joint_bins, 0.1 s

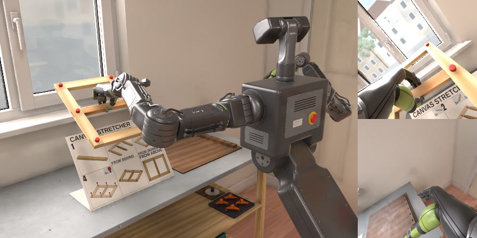R joints 10 61 32 124 78 -89 81, 419 -352 354, 35 71 -61, 80 -57 -21, 96, tips 15 -12 123, 21 106 124, 4 106 125, -13 107 122, -28 104 102. L joints 73 100 -58 113 67 -40 33, 479 490 375, 52 6 -85, -85 -10 -52, 22, tips 15 -28 124, 24 -64 125, 7 -65 125, -11 -42 56, -22 -42 51. Torso joints 360. Base. Camera -727 995 712, 78 -55 -30, -58 -81 -2

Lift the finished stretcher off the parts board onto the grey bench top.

128 128 128 128 128 128 128 255 128 128 128 128 128 128 128 128 128 128 128 128 128 128 128 128 130 128 126 132 130 124 19 128 128 128 128 128 128 128 128 128 128 128 128 128 128 128 128 128 128 128
